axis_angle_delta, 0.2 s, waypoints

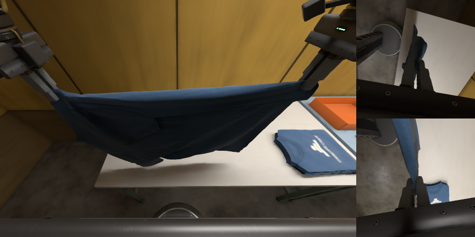R 384 -309 1351, 0 0 -100, 100 1 0, 6. L 375 314 1325, 0 0 -100, 100 1 0, 7. Base. Head 0 48. Camera 129 0 1507, 67 0 -74, 0 -100 0

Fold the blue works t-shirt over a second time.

right position: 0.0 0.0 0.0; rotation: -0.81 -0.34 0.47 0.1; gripper: 0.7
left position: 0.0 0.1 0.0; rotation: 0.98 -0.10 0.16 0.1; gripper: 0.7
base: 0.0 0.0 0.0
